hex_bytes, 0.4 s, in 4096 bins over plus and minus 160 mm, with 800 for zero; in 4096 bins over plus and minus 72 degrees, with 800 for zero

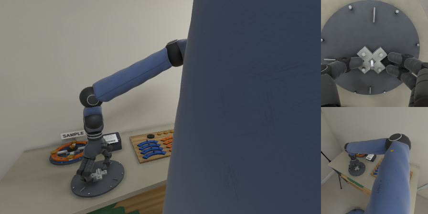R -293 471 561, -2 100 -6, -35 -7 -94, 51, tips 0 -36 163, 15 38 166, -15 37 166. Base. Camera 491, 0 26 97, 100 1 0

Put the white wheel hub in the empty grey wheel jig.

8007FC7C9800800800A218007E67F7800800800800800800800800800
